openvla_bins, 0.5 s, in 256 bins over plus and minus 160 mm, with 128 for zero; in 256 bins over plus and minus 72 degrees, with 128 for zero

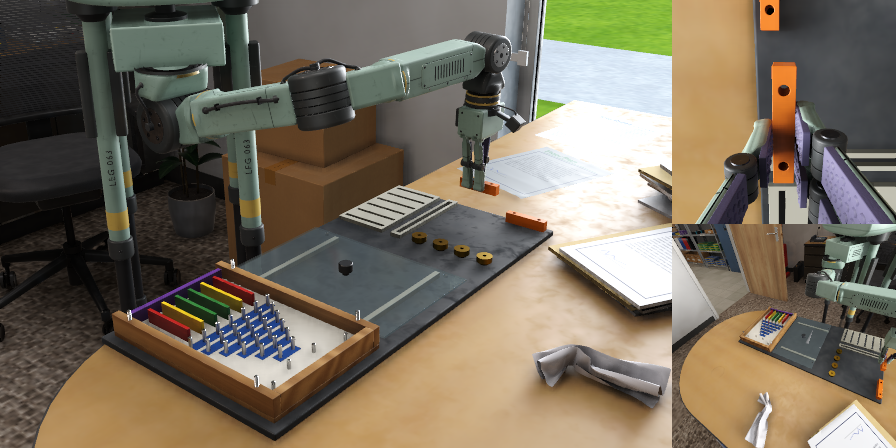R 273 -88 1579, 0 91 42, -64 32 -70, 13. Base. Camera 668, -1 -91 -42

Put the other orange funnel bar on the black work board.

131 161 148 128 128 128 15 128 128 128
